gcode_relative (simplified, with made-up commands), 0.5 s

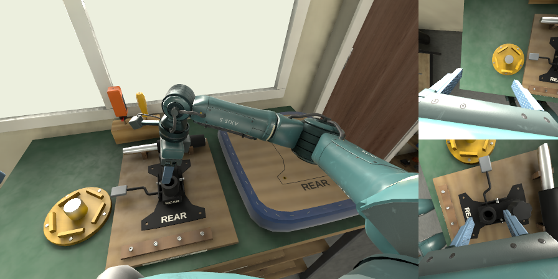R 477 -59 135, 6 27 -96, 98 -19 1, 66. L 474 291 278, 29 8 -95, -29 -94 -17, 110. Base. Head -23 42. Camera 107 -33 552, 69 -29 -66, -39 -92 0

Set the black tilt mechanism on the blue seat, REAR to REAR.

T1 G91 G1 X-4.3 Y0.9 Z-40.0
